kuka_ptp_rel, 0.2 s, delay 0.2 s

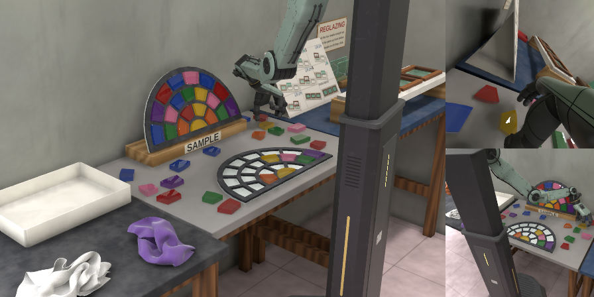R joints 40 30 52 -37 -77 87, 465 -483 55, 0 0 -100, -51 -86 0, 81, tips 19 6 149, 31 106 150, 8 106 150, -13 49 80. Torso joints 791. Base. Camera -641 1707 927, 48 -79 -39, -85 -52 1

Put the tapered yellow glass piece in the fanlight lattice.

PTP_REL {A1 -0.10, A2 1.60, A3 -6.73, A4 -0.81, A5 3.96, A6 3.32}
GRIP(73.2)
SET_thumb({thumb_x 0.0, thumb_y 6.2, thumb_z 0.0})
SET_index({index_x 0.0, index_y -4.2, index_z 0.0})
SET_middle({middle_x 0.0, middle_y -4.7, middle_z 0.0})
